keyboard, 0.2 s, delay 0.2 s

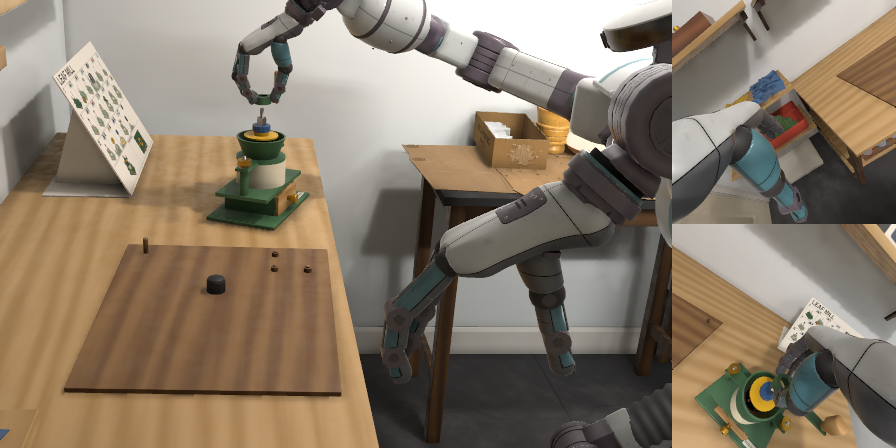R -129 410 1741, 2 100 6, -100 2 3, 24, tips 22 36 153, 35 79 154, 9 80 155. L 145 376 652, 0 100 0, 100 0 4, 119, tips 21 13 152, 30 -130 154, 6 -130 154. Base. Camera 665, 2 37 93, 100 -5 0

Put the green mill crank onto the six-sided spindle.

R> f6 q1 j1 x14
